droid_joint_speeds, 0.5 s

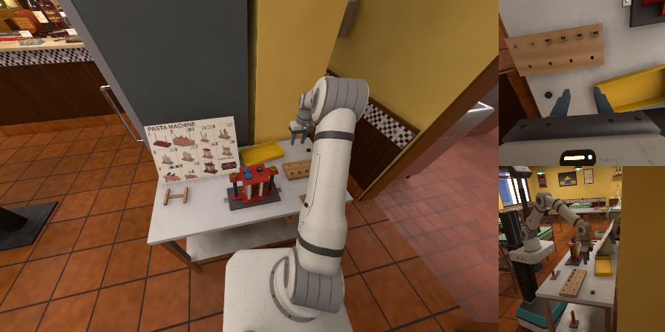R joints 13 41 81 0 58 -19, 670 -135 148, 0 0 -100, -12 99 0, 44. Torso joints 532. Base. Camera 2 147 721, 66 -3 -75, -4 -100 0

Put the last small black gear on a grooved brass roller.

[0.22, 0.57, -0.93, 0.00, 0.37, -0.31, 0.60, 0.000, 0.000, 0.000, 0.000]
